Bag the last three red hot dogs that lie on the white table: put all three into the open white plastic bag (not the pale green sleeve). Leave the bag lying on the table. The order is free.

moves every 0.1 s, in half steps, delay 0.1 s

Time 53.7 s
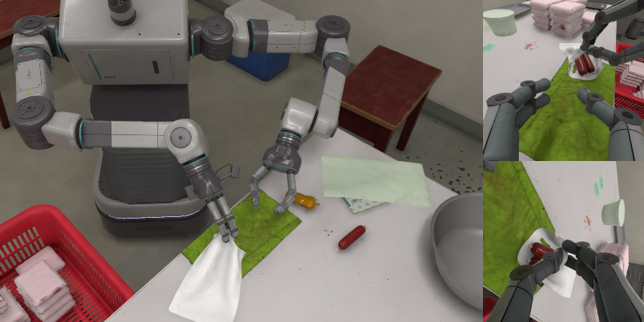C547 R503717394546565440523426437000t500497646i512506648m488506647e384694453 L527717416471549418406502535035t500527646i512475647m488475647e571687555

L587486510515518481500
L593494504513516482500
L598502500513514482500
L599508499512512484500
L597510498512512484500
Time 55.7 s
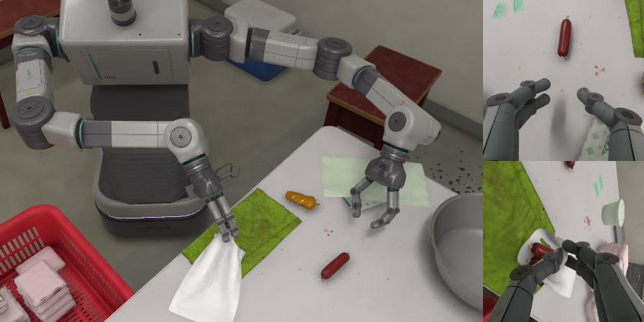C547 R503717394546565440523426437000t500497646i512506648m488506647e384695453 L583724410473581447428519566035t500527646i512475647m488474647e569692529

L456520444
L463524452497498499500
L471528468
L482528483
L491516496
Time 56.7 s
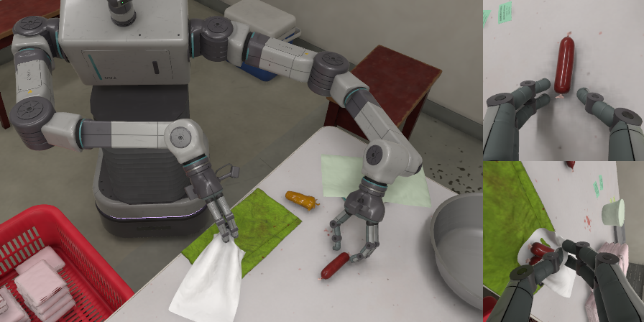C547 R503717394546565440523426437000t500497646i512506648m488506647e384695453 L573733396474580447427520565035t500527645i512475647m488474647e567695520

L482496480t500495500i500505500m500505500
L484498483t500495500i500505500m500505500
L490498490t500495500i500505500m500505500
Lt500495500i500505500m500505500
Lt500495500i500505500m500505500
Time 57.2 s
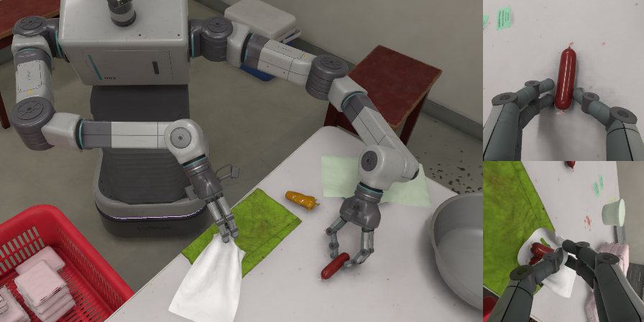C547 R503717394546565440523426437000t500497646i512506648m488506647e384695453 L570734392474581447426519565023t500520645i512481647m488480647e565696516

Lt500501500i500505500m500501500
Lt500501500i500505500
Li500506500
Lt500497499i500501499m500503499
Lt500494498i500502499m500505499
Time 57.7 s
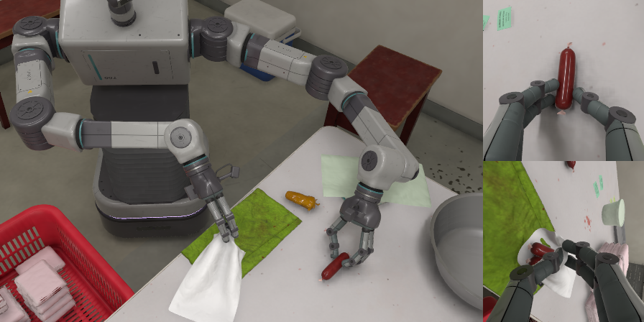C547 R503717394546565440523426437000t500497646i512506648m488506647e384695453 L570733392474581447426520565020t500521646i512487647m488481647e565696516

Li500501499m500504499
Li500502499
Lt500496499
hold
hold
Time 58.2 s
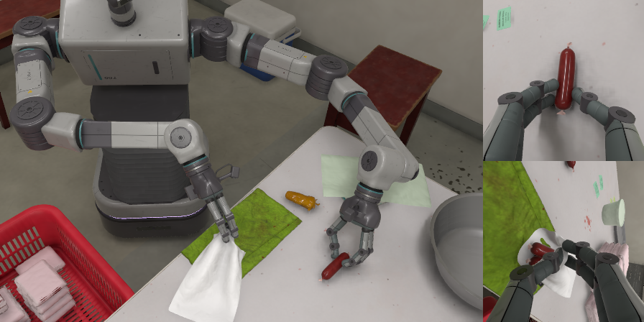C547 R503717394546565440523426437000t500497646i512506648m488506647e384695453 L570733392474581447426519565018t500519646i512486647m488482647e565696516

hold
L497482504
L497466504498500501500
L492452498
L486454491
L487468493
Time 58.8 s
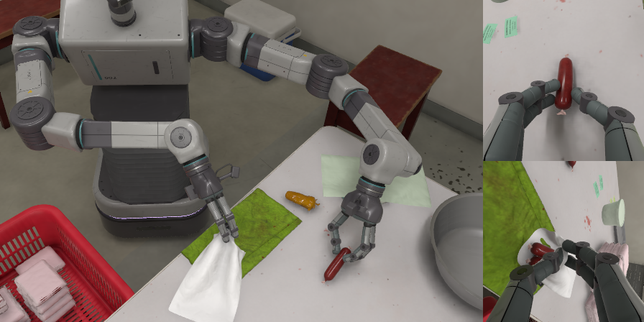C547 R503717394546565440523426437000t500497646i512506648m488506647e384695453 L569726391474580446426520565017t500518645i512488646m488482647e565694515

hold
L499496503
hold
hold
hold
L481478519492492511500t500496499i500501500m500505499
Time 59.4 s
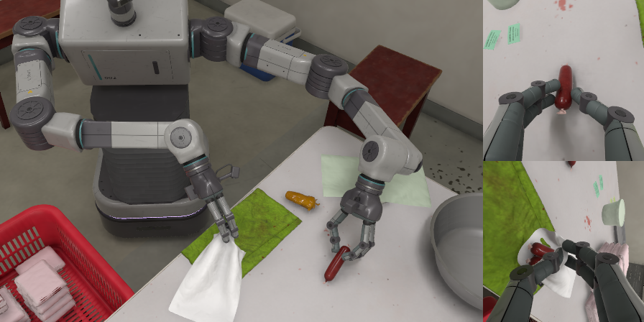C547 R503717394546565440523426437000t500497646i512506648m488506647e384695453 L569725391474580446426520565016t500518645i512488646m488482647e565693514

L464462538484484520500i500502499m500505498
L447460549479480525500t500495498m500506498
L431470549478480527500i500502499
L416490547479482529500t500494498i500502500m500507498
L407502547479482529500t500493498i500503500
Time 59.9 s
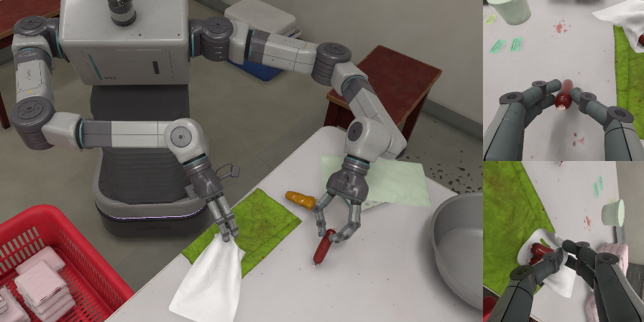C547 R503717394546565440523426437000t500497646i512506648m488506647e384695453 L556718400469565431414513550014t500517645i512490645m488483647e571693537

L404506545480482527500i500503499m500509497
L402506546478480527500t500493498
L404506545478480527500t500492497i500503499m500511496
L407508546480482527500
L425504534484486520500t500492497
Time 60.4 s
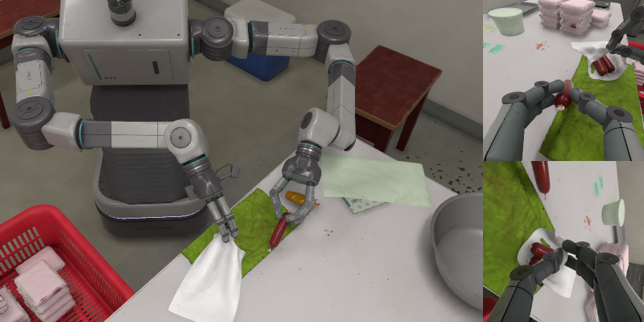C547 R503717394546565440523426437000t500497646i512506648m488506647e384695453 L531721412470543415405498532011t500516645i512494644m488483647e571687555

L447500524489490513500
L459498517492494511500t500491497i500501500m500512496
L459500517492494511500e503508496
L459500517492494511500
L458500518492492511500
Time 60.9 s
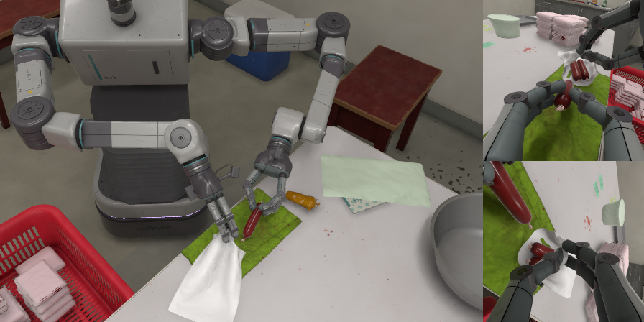C547 R503717394546565440523426437000t500497646i512506648m488506647e384695453 L520722417472532409404490526010t500516645i512495644m488482647e571686557

L459502520492492511500
L460500519492490511500
L460502519492490511500
L461500516492490511500
L473498512495494507500
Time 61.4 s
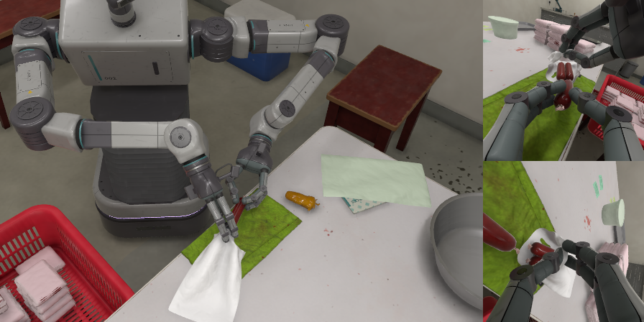C547 R503717394546565440523426437000t500497646i512506648m488506647e384695453 L508723422477522405404481519010t500516645i512495644m488482647e571688556

hold
hold
hold
hold
R498496501504500500500 L504502498506502486500
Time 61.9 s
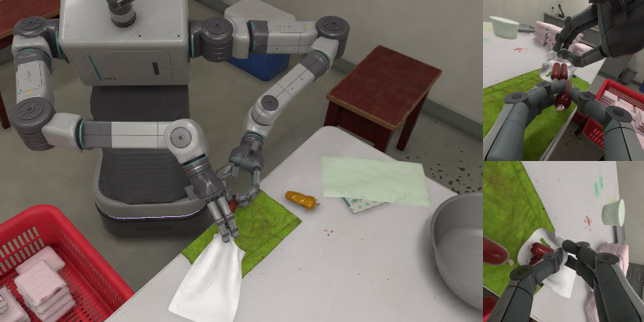C547 R503717394546565440523426437000t500497646i512506648m488506647e384695453 L506723423478520404404479518010t500516645i512495644m488482647e571689556

R498496501508498502500 L505508497513506473500
R498494501511496503500 L506516499513506473500
R496494502511496503500 L505524504510504481500
R496494502512498501500 L505528509
R499494503510498501500 L505524509
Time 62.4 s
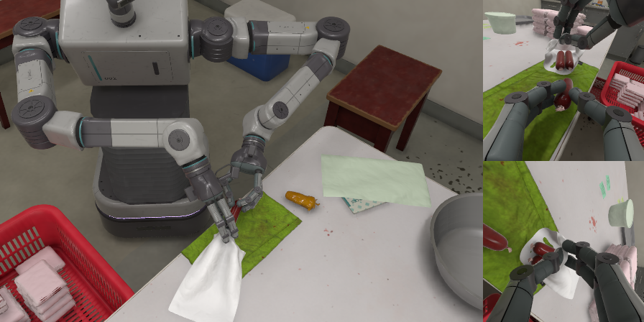C547 R503717394546572447526433431000t500497646i512506648m488506647e385694453 L508729423479532408402495520010t500515645i512495644m488482647e571688555

R498496501510498501500 L504516507
R498496501510496501500 L500504504
R496496502507498501500 L497486499496498502500
R496494502 L496470493494496506500
L492464481491494509500
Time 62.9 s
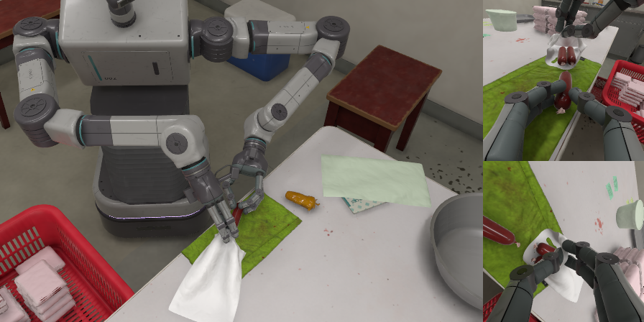C547 R503717394546576453528438427000t500497646i512506648m488506647e387693454 L509729424480530407402494519009t500515645i512495644m488482647e571688555

L490468473491492512500
L493480479493494508500
hold
L498494501
hold
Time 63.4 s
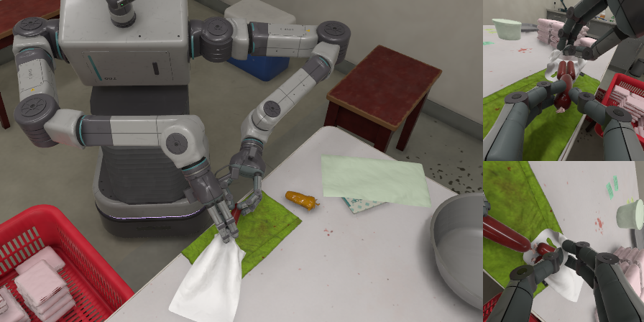C547 R503717394546576453528438427000t500497646i512506648m488506647e387693454 L508725419482524405402488516009t500515645i512495644m488482647e572690551

L496496502498500501500
hold
L495496491497500499500
R493496504 L491496471495502498500
R491496505 L488496452495502498500
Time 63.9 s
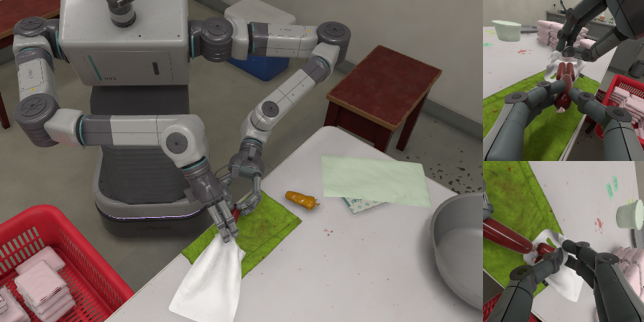C547 R503717394546576453528438427000t500497646i512506648m488506647e387693454 L507724418482523404402489516009t500515645i512495644m488482647e572690550

R491498505 L487498446497502499500
R491496505 L488498448t500493497m500513495
R492494506 L488498452
R494494506 L490498456
R496496505 L492500459
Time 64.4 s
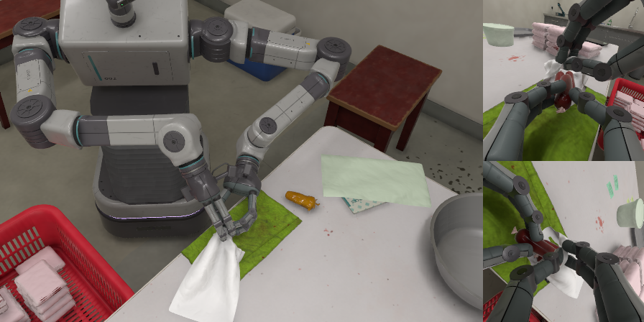C547 R501716395546575453528438427000t500497646i512506648m488506647e385693453 L504725403481521404402489517010t500516645i512495644m488483647e571694537

L493500465e491508457
L492500468e492504459
L492498472
L493498474t500490496m500511497
L492494481
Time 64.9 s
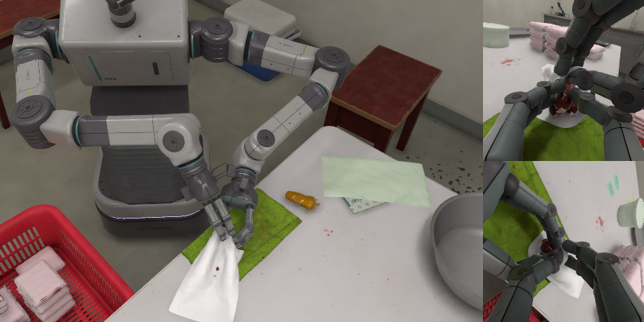C547 R501717395546576453528438427000t500497646i512506648m488506647e385693453 L502726393481521404402489517010t500516645i512495644m488483647e569697526

L496494493
hold
hold
hold
hold
hold
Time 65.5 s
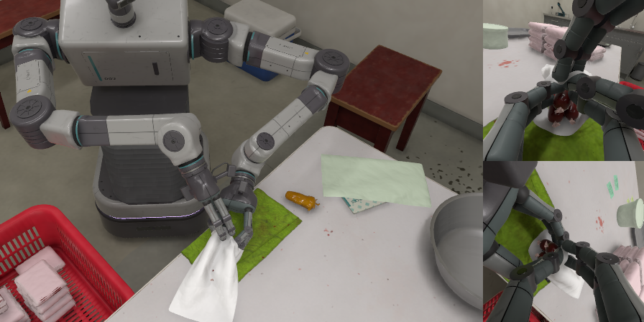C547 R501717395546576453528438427000t500497646i512506648m488506647e385693453 L502726392481521404402489517009t500515645i512495644m488482647e568697525

hold
L499496503
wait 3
L494500497
L488504495
L491504496t500495498i500497501m500509497
Lt500502500i500490502m500503498
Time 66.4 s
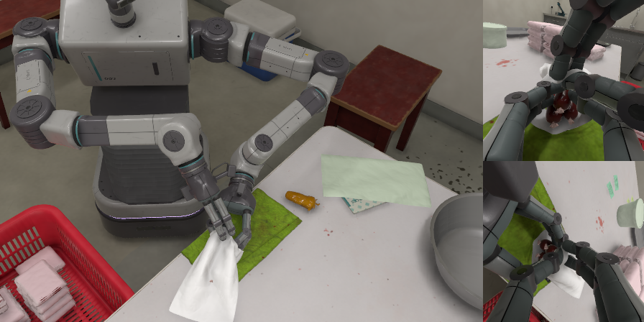C547 R501717395546576453528438427000t500497646i512506648m488506647e385693453 L501727391481521404402489517009t500515645i512495644m488482647e568697524

Lt500506501i500485503m500499499
Lt500506501m500498500
Lt500505501m500498500
L496496502t500503500m500498500
Lt500501500i500498500
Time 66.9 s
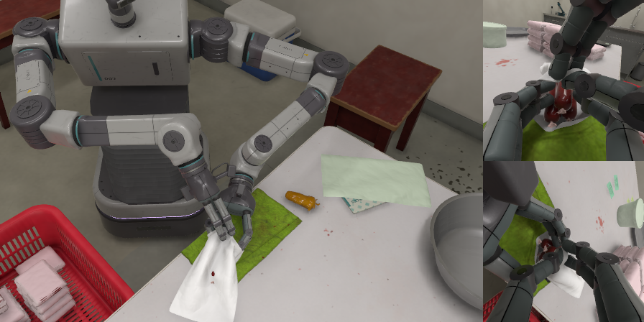C547 R501717395546576453528438427000t500497646i512506648m488506647e385693453 L501727391481521404402489517024t500521646i512481647m488480647e568698523

hold
hold
hold
hold
L498494505
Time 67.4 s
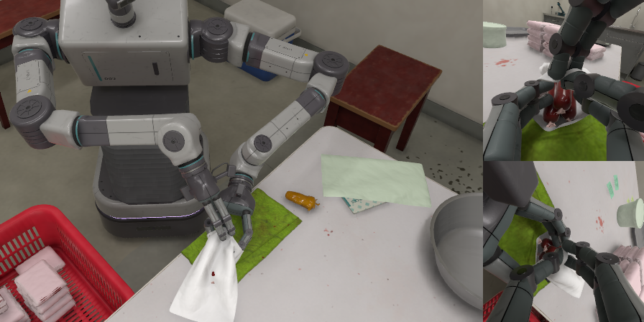C547 R501717395546576453528438427000t500497646i512506648m488506647e385693453 L501727391481521404402489517025t500522646i512480647m488479647e568698523

L502492517
L505492531
L508492541m500501500
L508490544
L512486552505502497500
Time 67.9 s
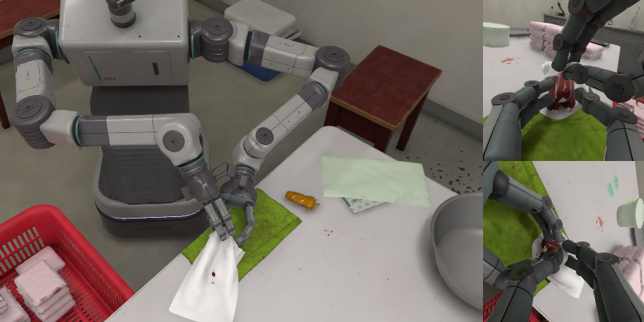C547 R501716395546576453528438427000t500497646i512506648m488506647e385693453 L503726399481521404402489517025t500522646i512480647m488479647e570696530

L516484564511504494500
L522480570512506493500
L522480570512508493500
L512486543
L502492517
